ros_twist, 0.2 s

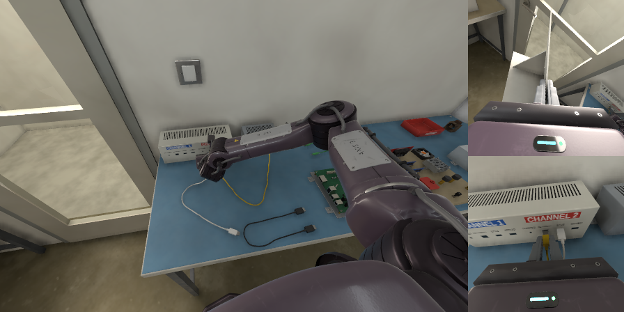R 648 -167 60, 82 -22 -53, -27 -96 -1, 13. L 438 571 378, 77 -3 -63, 25 -91 34, 3. Base. Head -25 46. Camera 128 -31 599, 63 -29 -72, -42 -91 0

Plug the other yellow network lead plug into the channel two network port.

right_twist: {linear: {x: 0.034, y: -0.008, z: 0.001}, angular: {x: 0.00, y: 0.00, z: 0.00}}
right_gripper: {position: 0.000}
left_twist: {linear: {x: -0.002, y: 0.000, z: 0.001}, angular: {x: 0.00, y: 0.00, z: 0.00}}
left_gripper: {position: 0.000}
cmd_vel: {linear: {x: 0.000, y: 0.000}, angular: {z: 0.00}}
head: {pan: 0.00, tilt: 0.00}
